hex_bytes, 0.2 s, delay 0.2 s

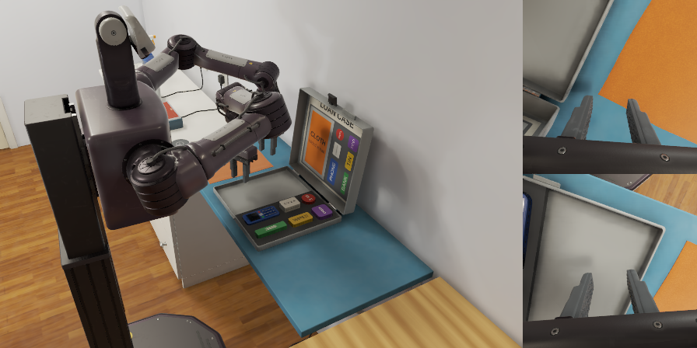R -70 805 1202, -1 100 0, -78 -1 63, 40. L 21 806 1374, 0 100 0, -78 0 63, 40. Base. Camera 1700, 0 55 83, 100 0 0

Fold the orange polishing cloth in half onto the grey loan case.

7FF804800800800800A3A7FF805800800800800A2C7349EB76F
